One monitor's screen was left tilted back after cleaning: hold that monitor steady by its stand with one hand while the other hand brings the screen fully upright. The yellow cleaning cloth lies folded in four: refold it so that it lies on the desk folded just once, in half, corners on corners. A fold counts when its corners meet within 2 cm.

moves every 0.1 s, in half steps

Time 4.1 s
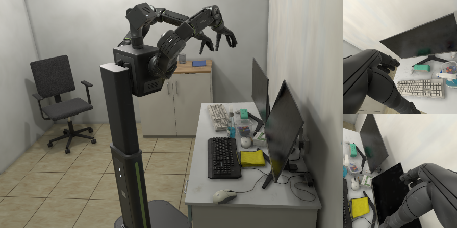C523 R561591665500600500580500559081t513490603i518589604m503590605r489590602l476588586e496568595 L548618761500600500420500441081t513510603i518411604m503410605r489410602l476412586e464560786

R496498500 L496498502t503501500i500497499m500497500r500498499l500499499
Lt520511494i501490495m500485496r498484493l497493495
Lt519516491i502491496m500483494r497482492l496495497
Lt518514491i502492496m500485495r497483490l495495497
L496500500t515507492i501492495m500490496r498484488l496495496
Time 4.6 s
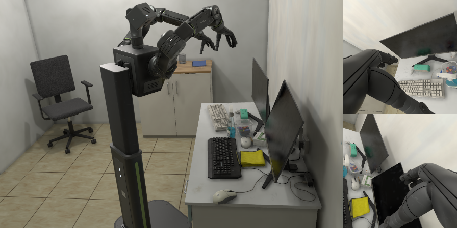C523 R561591665500600500580500559081t513490603i518589604m503590605r489590602l476588586e496568595 L548618761500600500420500441081t535523596i520402600m503392600r486390592l472407582e464560786

Lt516503493i501492495m500493497r498486488l498495496
Lt516503491i501493495m500495497l498495495
Lt515500493i501493495m500497499l498495495
Lt515499492i500493495l498495495
Lt514498492i500493495r500500499
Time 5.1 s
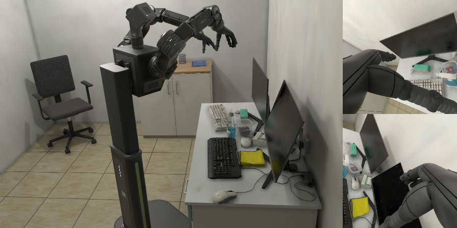C523 R561591665500600500580500559081t513490603i518589604m503590605r489590602l476588586e496568595 L548618761500600500420500441081t561524584i520394596m503385597r485378582l469400576e464560786

Lt516498489i500494495l499496495
Lt516496488r500499498l499497495
Lt515497486r500497496l499497496
Lt513499483l499497496
Lt512499482l499497496
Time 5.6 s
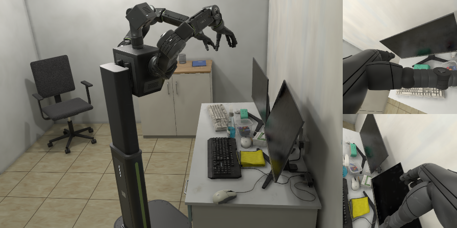C523 R561591665500600500580500559081t513490603i518589604m503590605r489590602l476588586e496568595 L548618761500600500420500441081t585514566i520392594m503385597r485379583l468397573e464560786

Lt510498483
Lt509496484
Lt508494483
L494496500t507493481
Lt505494481
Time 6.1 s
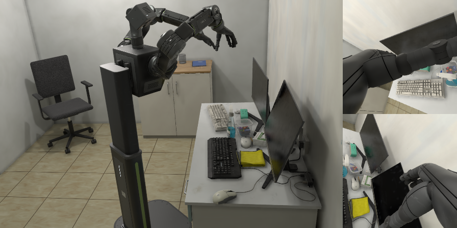C523 R561591665500600500580500559081t513490603i518589604m503590605r489590602l476588586e496568595 L548618761500600500420500441081t600505539i520392594m503385597r485379583l468396571e464560786

Lt504494485
Lt502496491l500500499
hold
hold
Rt501500500i500501500 Ll499498498
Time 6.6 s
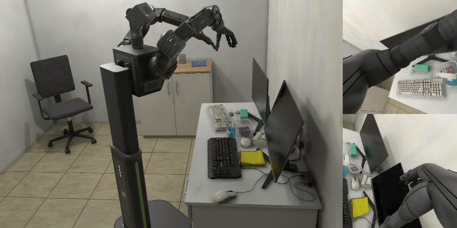C523 R561591665500600500580500559081t513490603i518589604m503590605r489590602l476588586e496568595 L548617761500600500420500441081t602499527i520392594m503385597r485378582l468397572e464560786

Rt517510502i501506498m500503500r500501500
Rt542535496i502514493m500511497r499507497l499502499 Ll499499498
Rt549560481i504525483m500526491r498513494l496507495 Ll500501501
Rt527574465i504523482m500532484r497525486l493511491
Rt494565463m500521488r497521487l492512489
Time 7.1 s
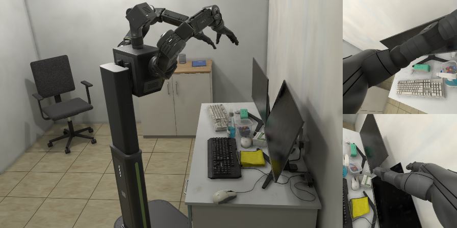C523 R561591665500600500580500559046t567559579i522615587m503620594r487611592l471595581e496568595 L548617761500600500420500441081t602499527i520392594m503385597r485378582l467396571e464560786

Rt481540477m500511491r498515487
Rt486517490i500503497m501506494l497505494
Ri499494504m501501499r499503497
Rt501499501i498474511m500483510r500491507l500498502
Rt501498503i497458508m500459513r502469513l502484508 Lr500499498
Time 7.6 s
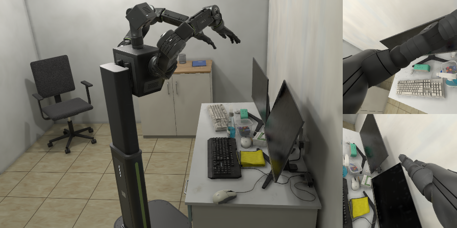C523 R561591665500600500580500559011t551585564i521600593m504615595r486614589l468599577e496568595 L548617761500600500420500441081t602499527i520392594m503385597r485378582l467397571e464560786

Rt505495503i498461498m500453503r503454507l504468507
Rt505495503i499477495m500466497r503461498l505465500
Rt501498501m500485496r501477493l503476493
Rt500499500i500497498m500493497
Ri500498499r500497498l500496497
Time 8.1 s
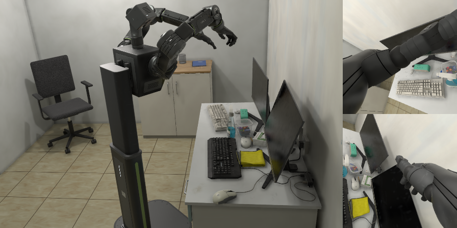C523 R561591665500600500580500559000t553581567i519568588m504571594r488566589l473559577e496568595 L548617761500600500420500441081t602499527i520391593m503385597r485379583l467397571e464560786

R502500499501502497500 L497500499499502498500
R522502495503506492500 L509506485498508496500
R549504487507510484500 L523514471500516494500
R581508477510516477500 L541524453498526490500
R607512471513520469500 L553532439497532488500
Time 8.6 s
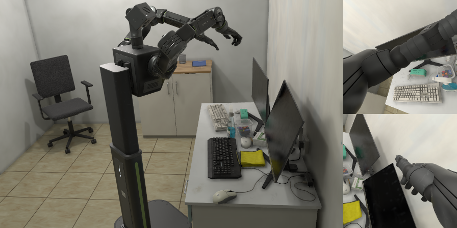C523 R570592663508600504583492555000t554580567i519567588m504570593r489566589l473558577e498569595 L552620756503600499415502448081t602499527i520391593m503385597r485379583l467397571e466562785

R623514467515522463500e522508500 L562536431497536486500e548532480
R627514467516524461500 L564538428497538486500e551536477
R627514467516526459500 L564538428496540484500e551540477
R627514467516526459500 L563538427496540484500e551544477
R627514467516526459500 L564538428496540484500e553550476
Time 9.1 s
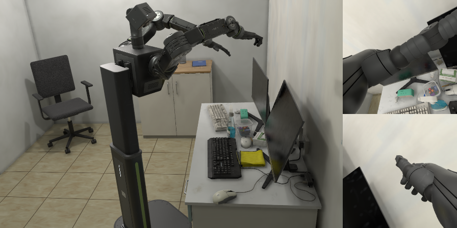C523 R596595657533594511586466538000t554580567i519567588m504570593r489566589l473558577e503569596 L566627742511599496405509471081t602499527i520391593m503385597r485379583l468397571e476569781

R629516466517524458500e558514509 L565538428496540484500
R629518466517524458500e572542501 L566538425496540484500e555574482
R629518466517524458500 L566538425495540483500e557594485
R631518466516526459500 L566538425495540483500e556608483
R632516468516526459500 L565538428495540483500e554618478
